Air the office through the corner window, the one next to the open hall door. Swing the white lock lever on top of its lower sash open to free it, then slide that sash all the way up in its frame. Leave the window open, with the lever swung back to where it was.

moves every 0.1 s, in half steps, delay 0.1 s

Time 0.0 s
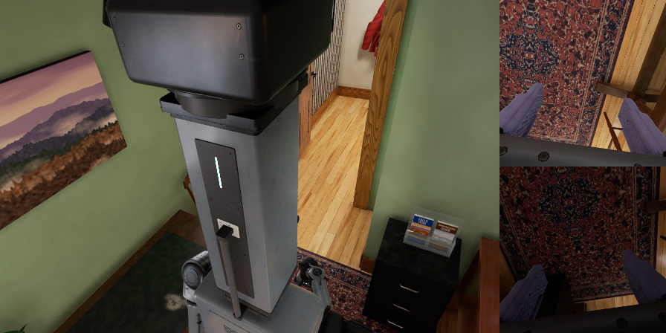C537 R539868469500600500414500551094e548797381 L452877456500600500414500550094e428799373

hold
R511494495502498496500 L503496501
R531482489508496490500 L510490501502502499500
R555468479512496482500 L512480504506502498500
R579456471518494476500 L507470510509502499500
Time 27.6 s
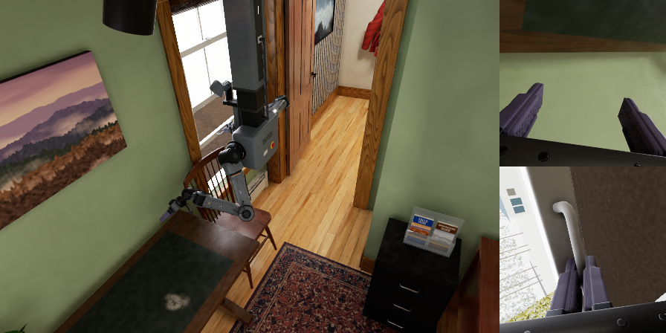C537 R416830822427551544544586474009e540769810 L340838584425559471492447416094e466835584

hold
hold
hold
hold
hold
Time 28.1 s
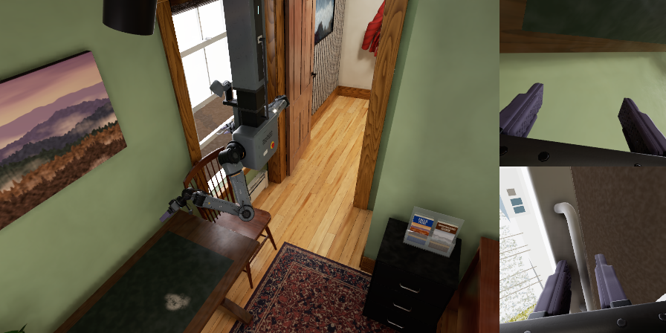C537 R416830822427551545544586474032e540769810 L340838584425559471492447416094e466835584

R505496497
R518480488502498503500
R533462481503496505500
R541440483508488502500
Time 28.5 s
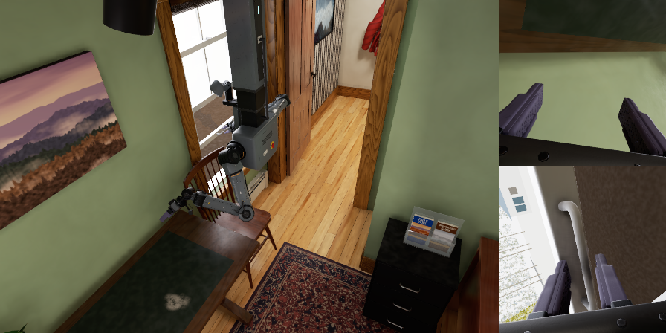C537 R419827820425550544543587476032e542767809 L340838584425559471492447416094e466835584

R536420493514480500500
R523410506519474500500
R511408514522470500500
R508404516524470501500
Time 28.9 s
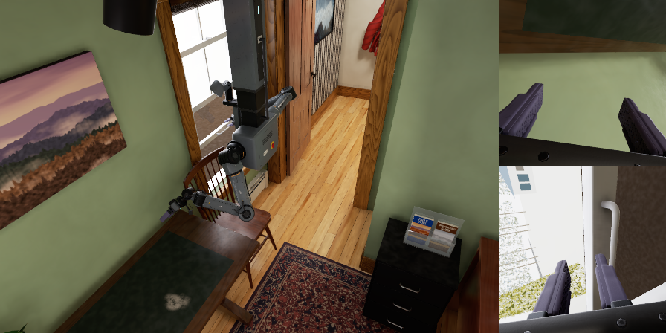C537 R425809819419545537546589493032e552750802 L340839584425559471491447416094e466835584

R507402515524470501500
R506398513524472501500
R505392511526474500500
R505390508526476500500
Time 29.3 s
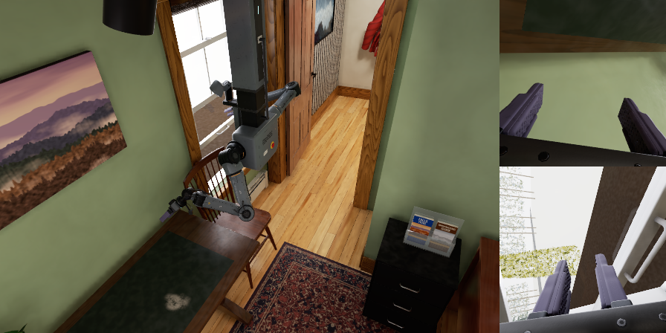C537 R427787822412539526544587521032e559738793 L340838584425559471491447416094e466835584

R504390507526480500500
R503390505526482500500
R501390502527486501500
R502388499527488501500
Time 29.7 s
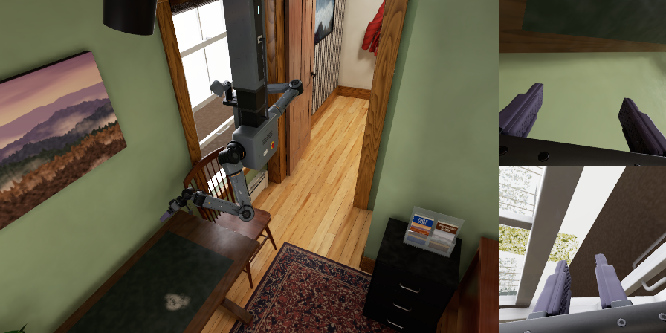C537 R428762824408535520540580545032e564731786 L340838584425559471492447416094e466835584

R501390497527490501500
R500390496527494501500
R498390494527496501500
R499390491527496501500
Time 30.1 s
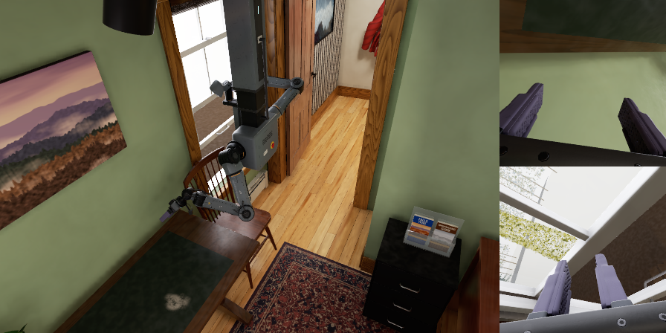C537 R428737823407530521536569563032e564726782 L340838584425559471492447416094e466835584

R499390491527496501500
R497390492528496503500
R497390492527496504500e486458475
R499388491525496503500
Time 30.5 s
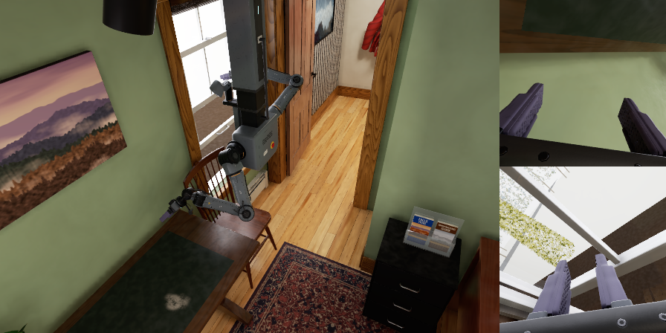C537 R428716821406525524534556576032e563719779 L340838584425559471492447416094e466835584

R499388491527496501500
R499390491528496503500e480468487
R499390491528496503500e478474495
R499390491525496503500e473474499
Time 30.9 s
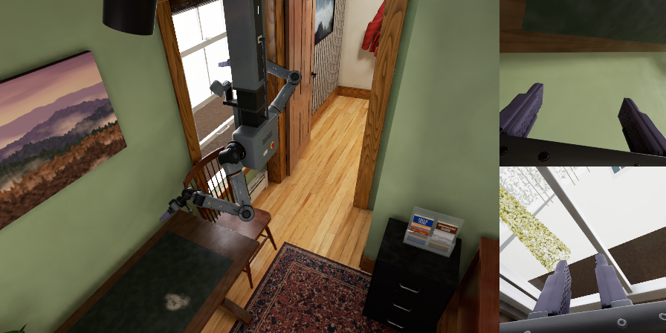C537 R428688819405518525530537588032e558710773 L340838584425559471492447416094e466835584

R499390491525496503500e468474499
R499388491528496503500e467472500
R499388491528498503500e462472501
R499390491527498504500e457470497
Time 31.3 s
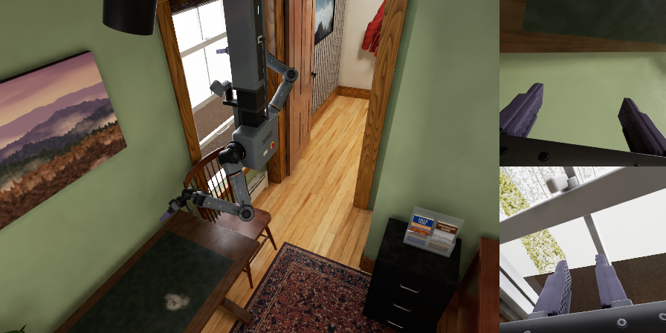C537 R427663817404511526527518595032e552703773 L340838584425559471492447416094e466835583

R499396491525496503500e455470493
R497418492520496501500e461472492
R498444494514498503500e472480494
R501472497508500502500e487492499
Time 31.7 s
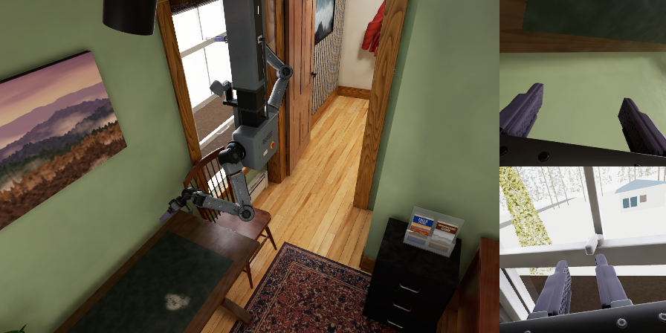C537 R427642815403506524525502597032e542697772 L340838584425559471492447416094e466835584

hold
hold
R497500502
R482500509
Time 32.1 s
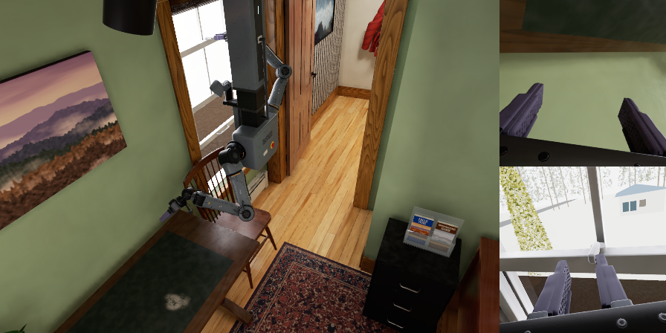C537 R427640815403505525525499597032e540696772 L340838584425559471492447416094e466835584

R463502517
R451502524
R449500528
R467502531
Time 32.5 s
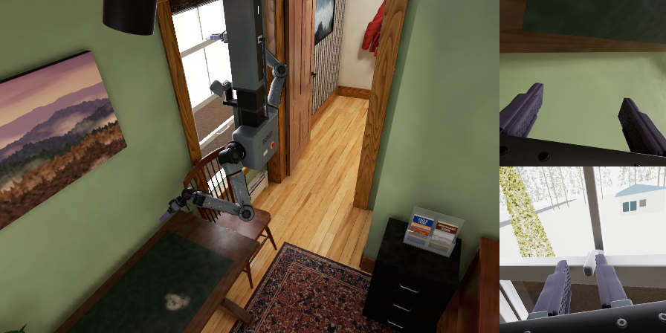C537 R418640819403505525525500597032e535694773 L340838584425559471492447416094e466835583

R491502534
R509500537
R518500539
R521500555
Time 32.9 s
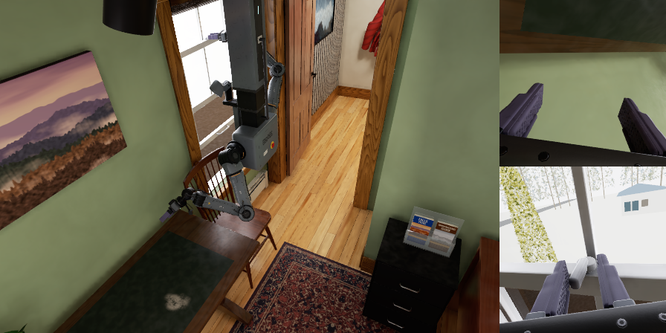C537 R416641824403505523523499597035e529693775 L340838583425559470492447416094e466835583

R515500560
R505500559
R499500560
R493500552
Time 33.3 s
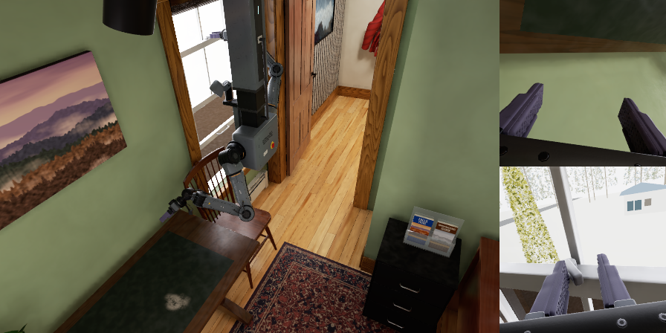C537 R418641832402506521521499598036e527694778 L341838583425559470492447416094e466835583

R492500543498508501506
R490500540
R489500538
R487502535
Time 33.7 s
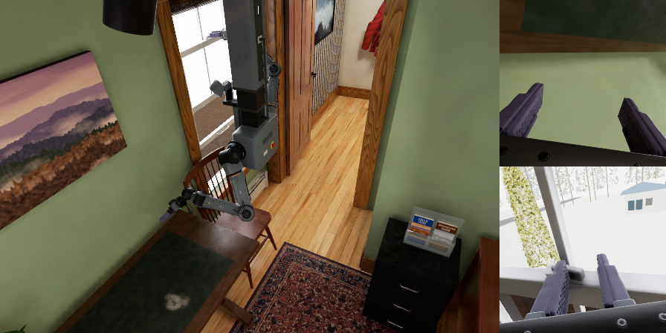C537 R417640836402506520520499598036e523694779 L340838583425559470491447416094e466835583

R485502531
R486504526
hold
hold
R504504514498510501540
